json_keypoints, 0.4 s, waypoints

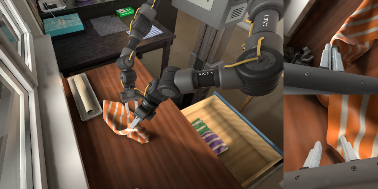R 565 101 826, 19 49 -85, 97 -21 10, 43. L 643 280 996, 57 -4 -82, -74 -47 -49, 2. Camera 783 602 1606, -32 -57 -76, -86 51 -1
{"right": {"points": [541.6, 42.2, 928.3, 534.3, 107.4, 823.0, 595.4, 94.3, 829.5]}, "left": {"points": [574.5, 284.0, 1094.3, 634.8, 274.4, 990.4, 651.3, 284.9, 1001.5]}}

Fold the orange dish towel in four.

{"right": {"points": [542.6, 44.9, 923.3, 535.7, 109.9, 817.9, 596.8, 96.7, 824.5]}, "left": {"points": [574.4, 283.6, 1094.6, 635.5, 274.5, 991.2, 650.2, 283.8, 1001.0]}}
